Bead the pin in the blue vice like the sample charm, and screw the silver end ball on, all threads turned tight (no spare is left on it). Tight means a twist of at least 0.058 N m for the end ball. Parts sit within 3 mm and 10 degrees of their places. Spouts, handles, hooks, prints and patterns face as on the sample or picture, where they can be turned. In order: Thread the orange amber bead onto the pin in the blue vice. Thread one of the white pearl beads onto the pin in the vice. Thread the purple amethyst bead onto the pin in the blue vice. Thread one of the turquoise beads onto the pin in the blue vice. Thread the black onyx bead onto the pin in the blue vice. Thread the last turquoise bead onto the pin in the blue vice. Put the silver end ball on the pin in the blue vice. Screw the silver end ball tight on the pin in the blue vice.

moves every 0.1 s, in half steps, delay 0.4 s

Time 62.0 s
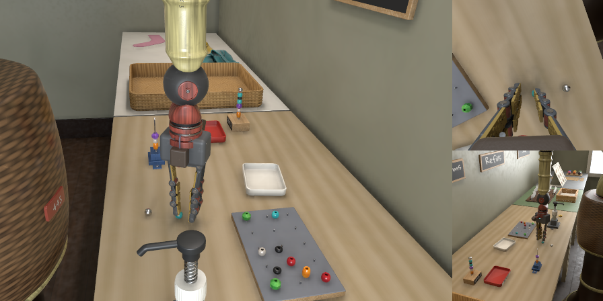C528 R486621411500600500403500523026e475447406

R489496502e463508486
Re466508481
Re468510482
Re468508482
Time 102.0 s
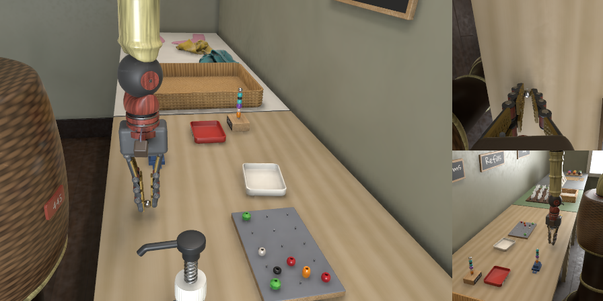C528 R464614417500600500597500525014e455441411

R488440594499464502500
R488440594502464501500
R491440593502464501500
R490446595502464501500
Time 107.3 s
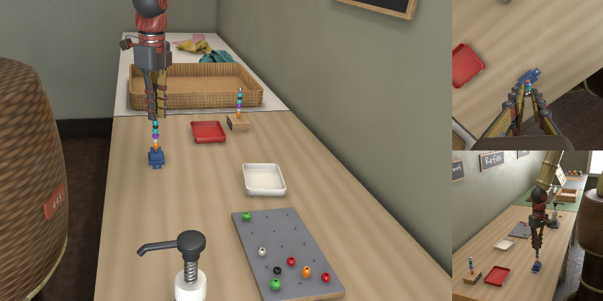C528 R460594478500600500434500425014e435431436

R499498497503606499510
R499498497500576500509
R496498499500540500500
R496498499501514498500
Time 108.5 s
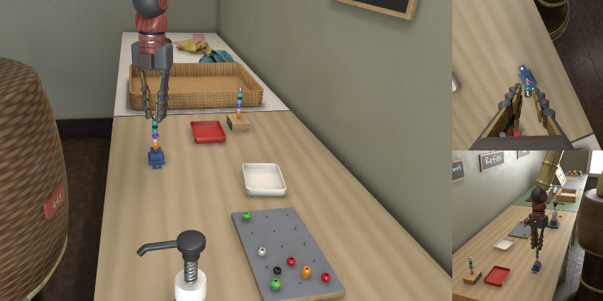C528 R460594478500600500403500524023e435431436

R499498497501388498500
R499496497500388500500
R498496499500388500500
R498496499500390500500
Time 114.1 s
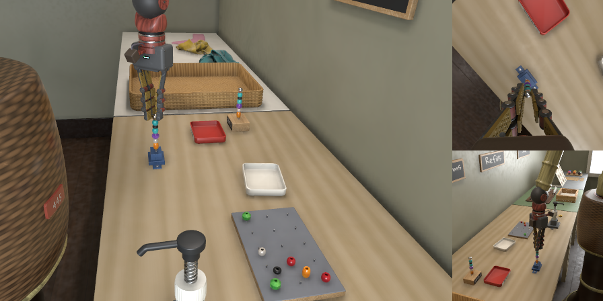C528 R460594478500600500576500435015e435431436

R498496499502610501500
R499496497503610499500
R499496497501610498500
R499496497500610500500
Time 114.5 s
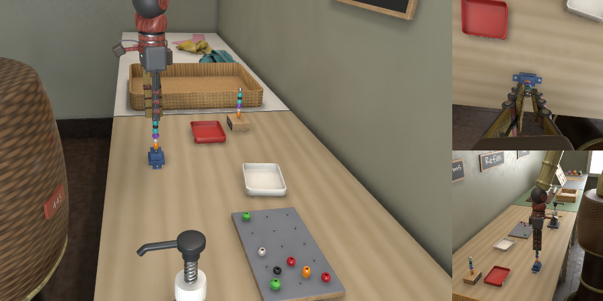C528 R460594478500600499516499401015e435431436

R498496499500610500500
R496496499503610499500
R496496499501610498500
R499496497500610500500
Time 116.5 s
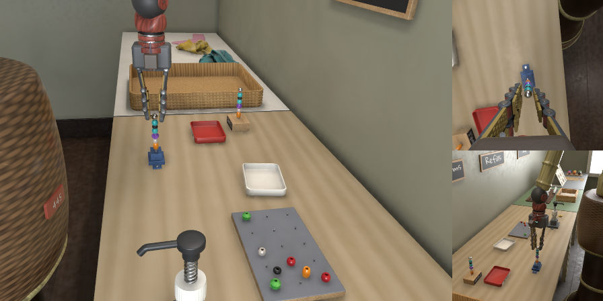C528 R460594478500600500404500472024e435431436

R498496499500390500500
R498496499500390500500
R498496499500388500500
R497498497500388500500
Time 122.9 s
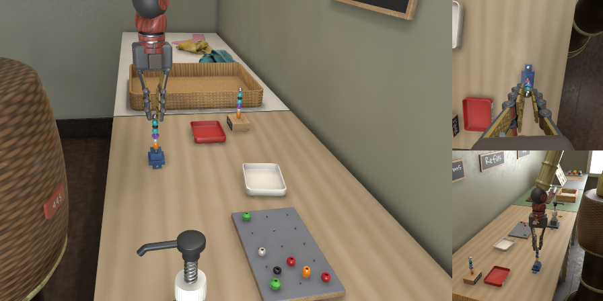C528 R460594478500600500401500488014e435431436

hold
R497496497500500500500
hold
hold
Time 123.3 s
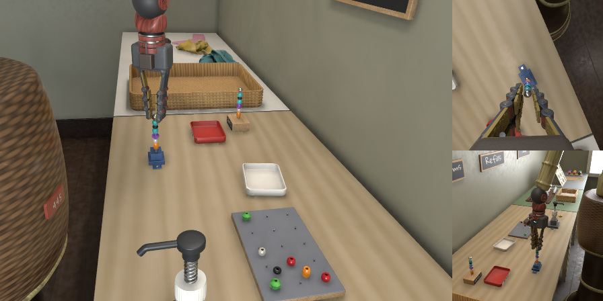C528 R460595478500600500403500524024e435431436

hold
R499496497500454500500
R499496497500410500500
R498496499500390500500
R496498499500388500500
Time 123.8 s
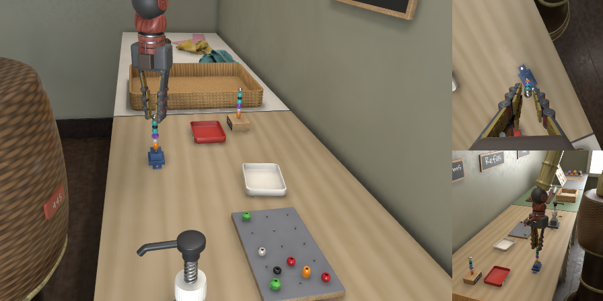C528 R460594478500600500403500524023e435431436

R496498499500388500500
R499496497500388500500
R499496497500388500500
R499496497501390498500
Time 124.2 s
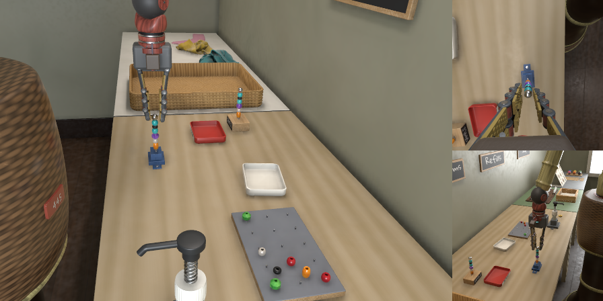C528 R460594478500600500407500463023e435431436

R497496497501390498500
R498496499500388500500
R498496499498388499500
R499498497500388500500
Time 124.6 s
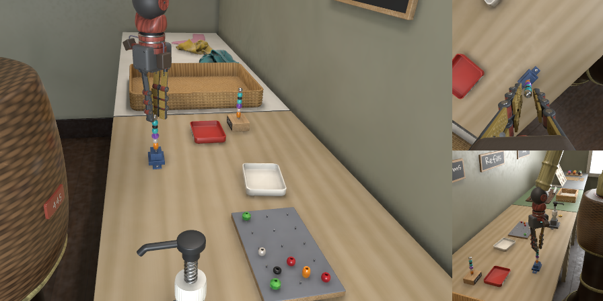C528 R460594478500600500464500407023e435431436

R499496497500388500500
R499496497500390500500
R498496499500390500500
R496498499500388500500
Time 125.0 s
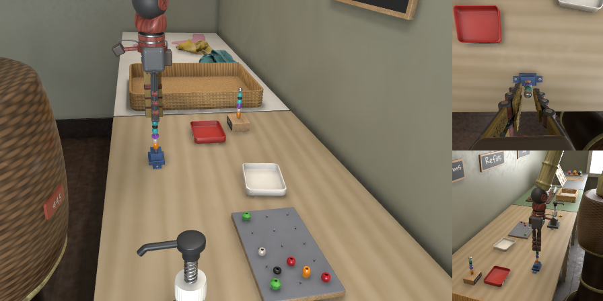C528 R460594478500600500552500415023e435431436

R499496497501388498500
R499496497501388498500
R499496497500388500500
R496496499500388500500
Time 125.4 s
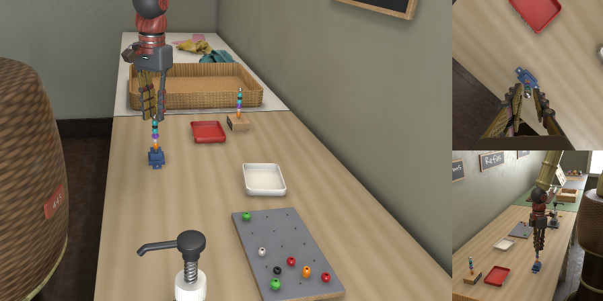C528 R460594478500600500595500469023e435431436

R498496499501390498500
R497496497501390498500
R497498497498388499500
R498498499498388499500
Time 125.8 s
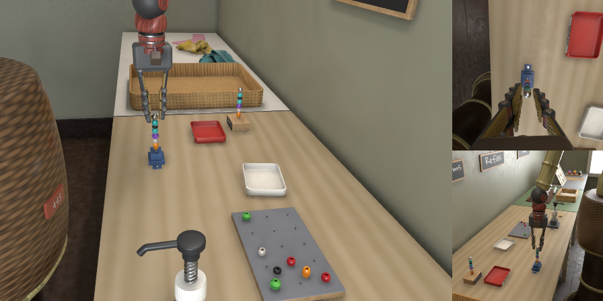C528 R460594478500600500587500548023e435431436

R498496499500388500500
R499496497500388500500
R499496497500388500500
R497496497500396500500
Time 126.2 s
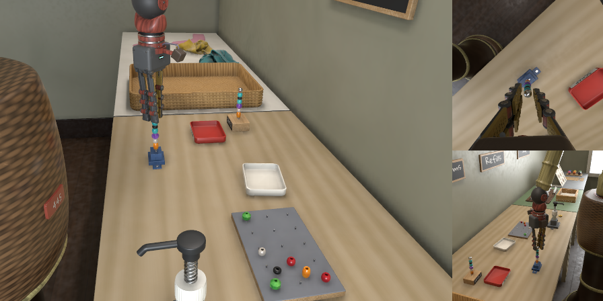C528 R460595478500600500515500599023e435431436

R496496499500434500500
hold
hold
R499496497502500501477
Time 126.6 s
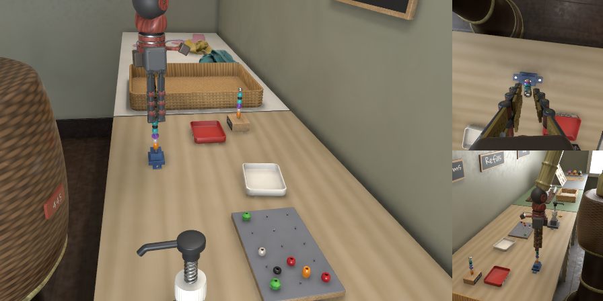C528 R460594478500600500439500580023e435431436

hold
hold
hold
hold
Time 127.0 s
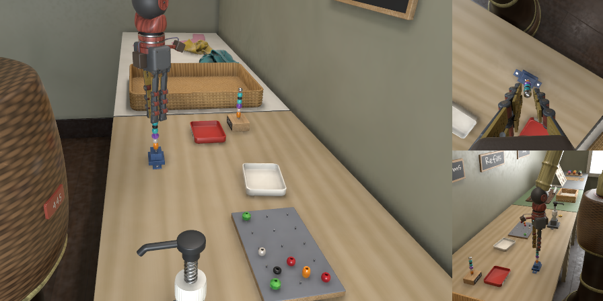C528 R460594478500600500431500573023e435431436

hold
hold
hold
R499496497501508498500
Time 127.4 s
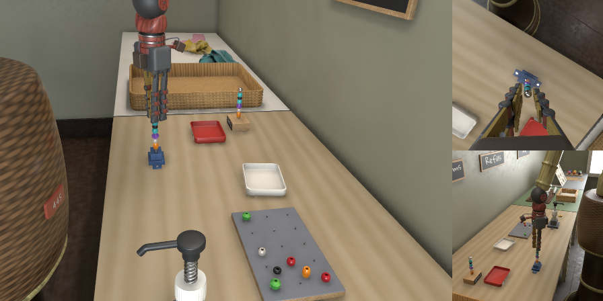C528 R460594478499600500431500573018e435431436

R499496497501544498500
R498496499500584500500
R498496499500606500500
R498496499500610500500
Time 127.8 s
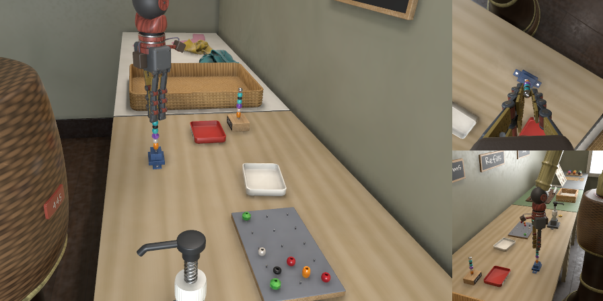C528 R460594478500600500432500573014e435431436

R499496497500610500500
R499496497500610500500
R499496497500610500500
R496496499500610500500
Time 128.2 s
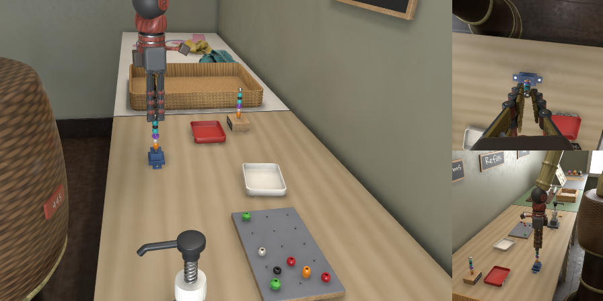C528 R460594478500600500496500600014e435431436

R496496499500610500500
R498496499500610500500
R499496497500610500500
R499496497502610501500
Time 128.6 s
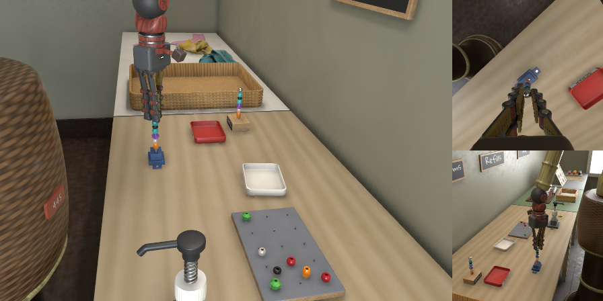C528 R460594478500600500569500573014e435431436

R499496497503610499500
R499496497500612500500
R496496499500612500500
R496496499500610500500
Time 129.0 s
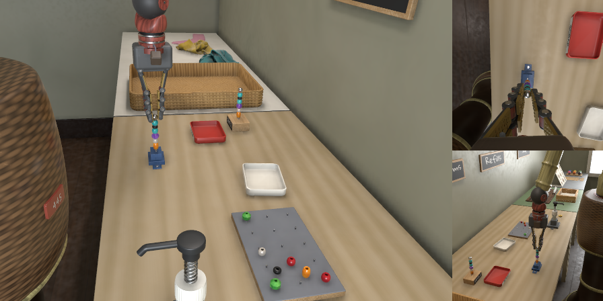C528 R460595478500600500600500501014e435431436

R496496499500610500500
R498496499502610501500
R499496497502610501500
R499496497503610499500
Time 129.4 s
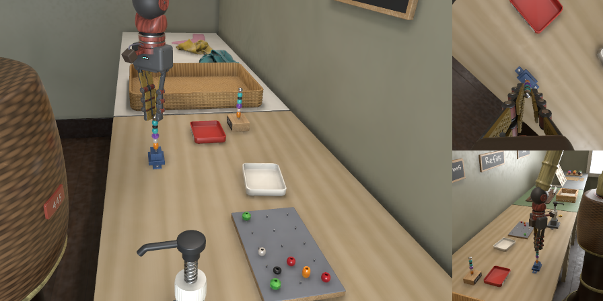C528 R460595478500600500569500428014e435431436

R498496499503610499500
R498496499500610500500
R498496499500610500500
R498496499503610499500
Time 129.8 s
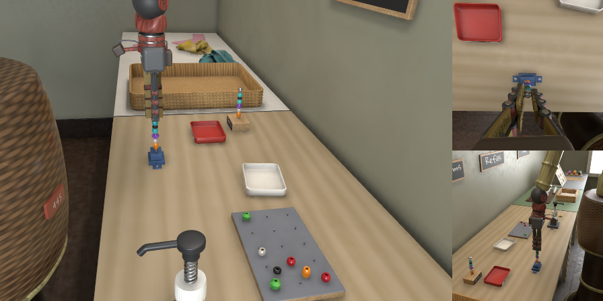C528 R460595478500600500506500400014e435431436

R499496497503610499500
R499496497503610499500
R498496499501610498500
R498496499501604498510
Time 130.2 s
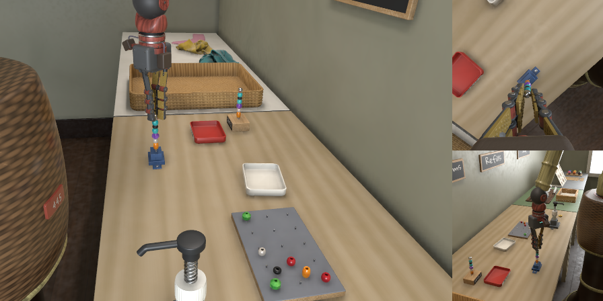C528 R460595478500600499432499426014e435431436

R498496499501572498509
R499496497501538498500
R499496497501514498500
R497498497500504500500
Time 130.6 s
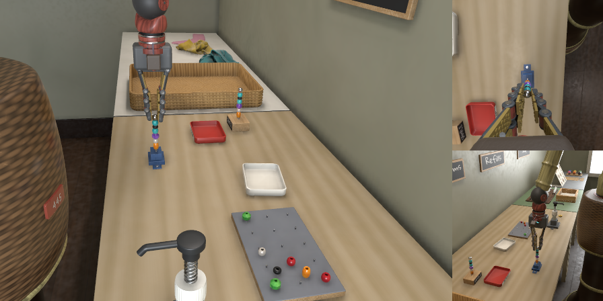C528 R460595478500600500400500506014e435431436

hold
hold
hold
hold
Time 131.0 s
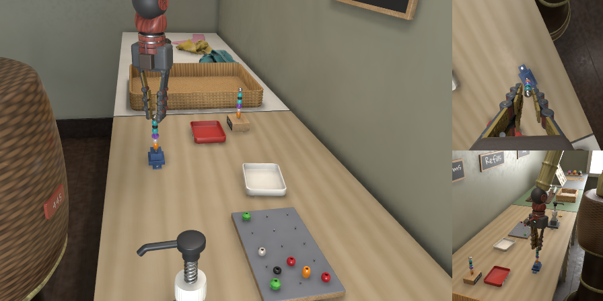C528 R460594478500600500403500524023e435431436

R499496497500454500500
R499496497500410500500
R499496497500390500500
R497496497500388500500
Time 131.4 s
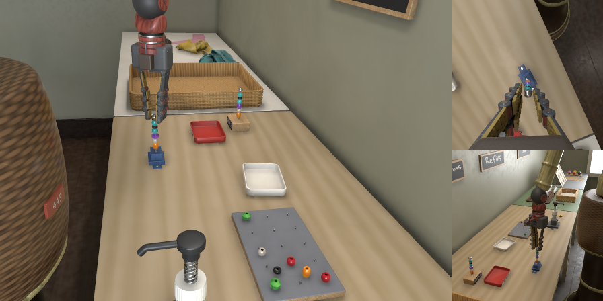C528 R460595478500600500403500523023e435431436

R496496499500388500500
R498496499500390500500
R498496499500390500500
R499496497500388500500
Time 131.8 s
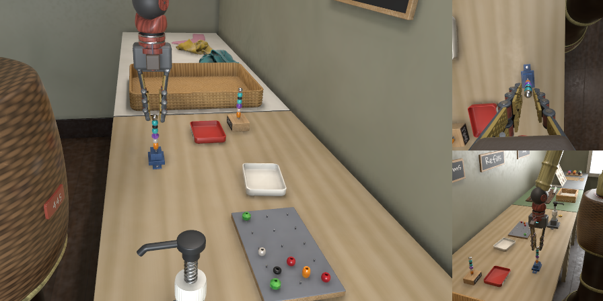C528 R460595478500600500407500462023e435431436

R499498497500388500500
R499498497500388500500
R497496497500388500500
R496496499500388500500
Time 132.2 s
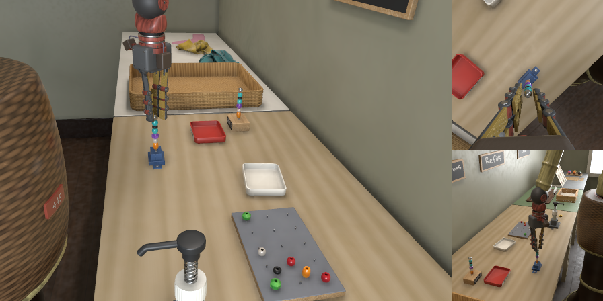C528 R460595478500600500473500404023e435431436

R498496499500390500500
R499496497500390500500
R499496497501388498500
R499496497501388498500
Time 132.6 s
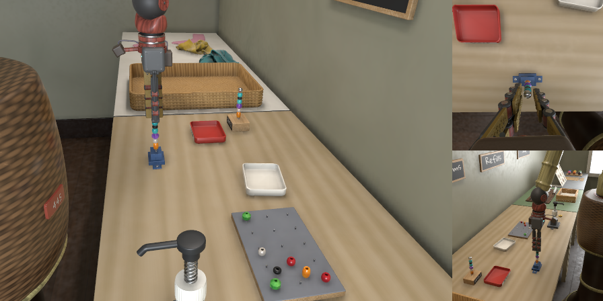C528 R460595478500600500552500415023e435431436

R498496499500388500500
R498496499500388500500
R498498499500390500500
R497498497500390500500
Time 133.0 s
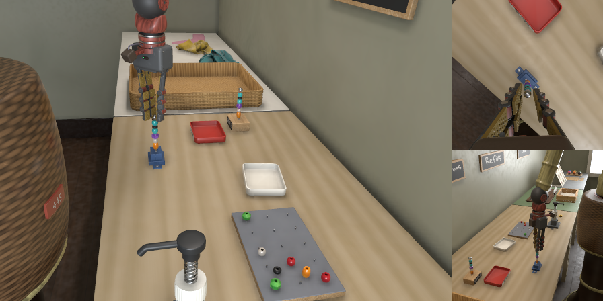C528 R460595478500600500598500479023e435431436

R499496497500388500500
R499496497501388498500
R498496499501388498500
R496496499500388500500
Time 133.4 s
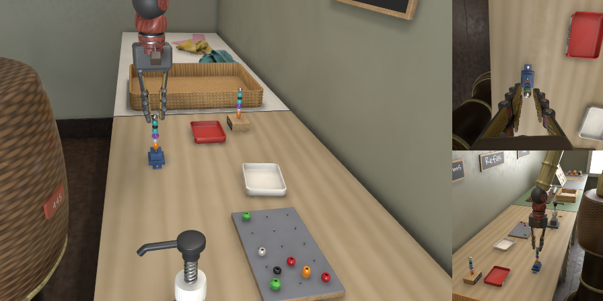C528 R460595478500600500582500557023e436431436

R498496499500388500500
R499498497500390500500
R497498497501390498500
R497496497501396498500
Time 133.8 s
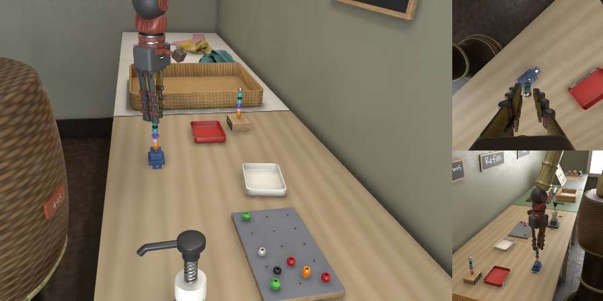C528 R460595478500600500525500597023e435431436

R497496497500434500500
R498496499500474500500
hold
R498496499500500500477
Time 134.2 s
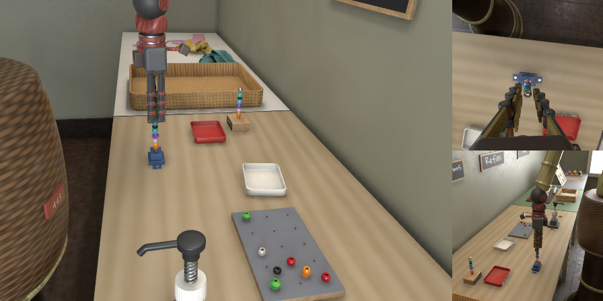C528 R460595478500600500440500580023e435431436

hold
hold
hold
hold
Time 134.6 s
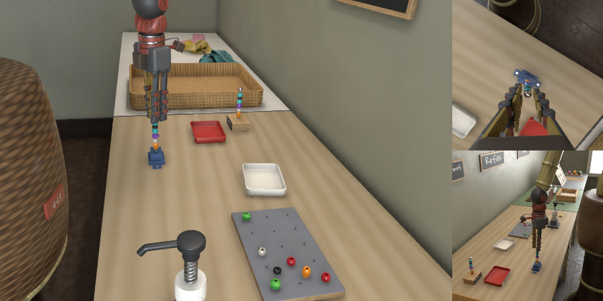C528 R460595478500600500431500572023e435431436

hold
hold
hold
R499496497500508500500
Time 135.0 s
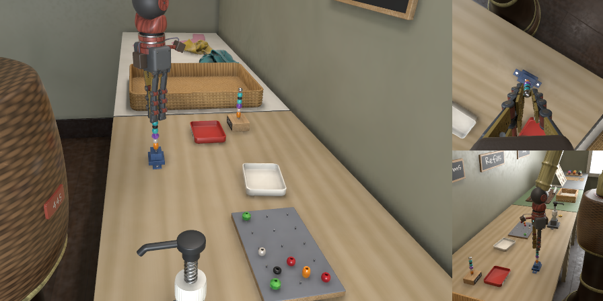C528 R460595478500600500431500572015e435431436

R499496497500546500500
R499496497500586500500
R499496497500608500500
R497496497500612500500
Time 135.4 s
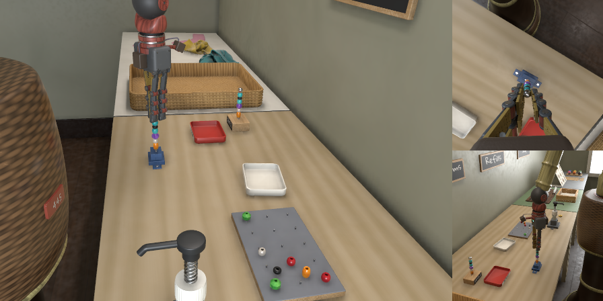C528 R460595478500600500433500574014e435431436

R496496499500612500500
R498496499500612500500
R498496499500612500500
R498496499500612500500
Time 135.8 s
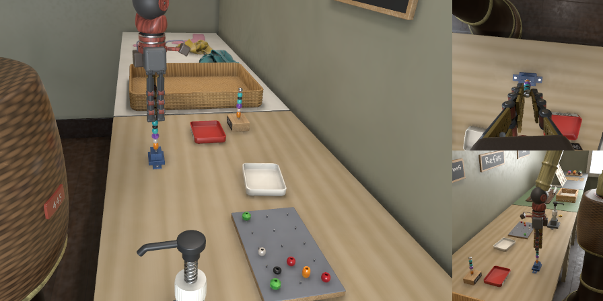C528 R460595478500600500487500599014e436431436

R499496497500612500500
R499496497500612500500
R499496497500612500500
R497496497501614498500
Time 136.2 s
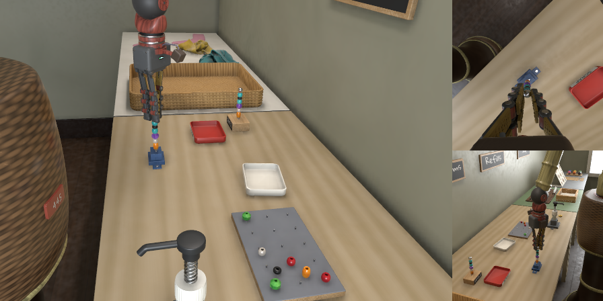C528 R460595478500600500563500577014e435431436

R496496499501614498500
R498496499502612501500
R498496499502612501500
R499496497502612501500
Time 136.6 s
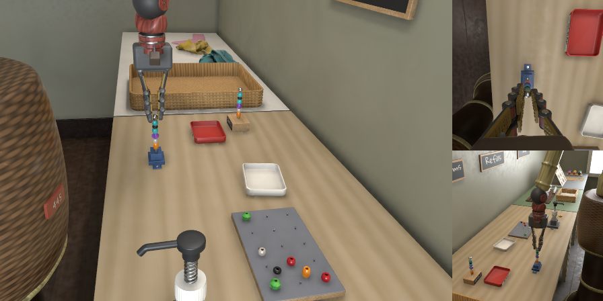C528 R460595478500600500600500506014e435431436

R498496499500612500500
R498496499500612500500
R498496499501612498500
R499496497503612499500
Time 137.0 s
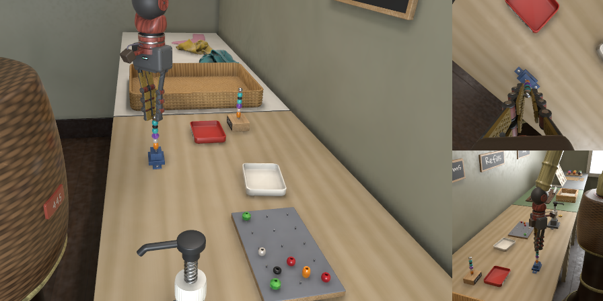C528 R460595478500600500565500424014e435431436

R499496497503612499500
R499496497503614499500
R498496499503614499500
R498496499503608499500
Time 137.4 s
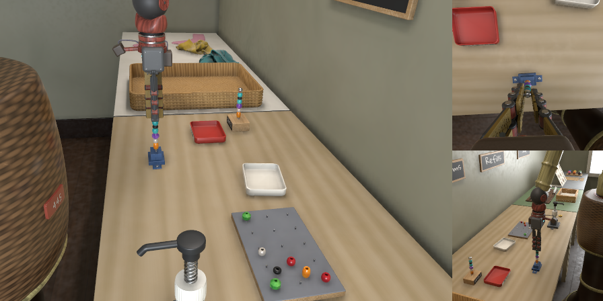C528 R460595478500600499499499400014e435431436

R498496499500580500500
R499496497500552500500
R499496497501532498500
R499496497501522498500
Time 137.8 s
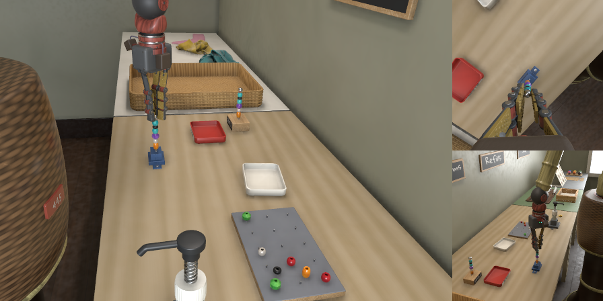C528 R460595478500600500427500432014e435431436

R498496499500518500500
R498496499500516500500
hold
hold
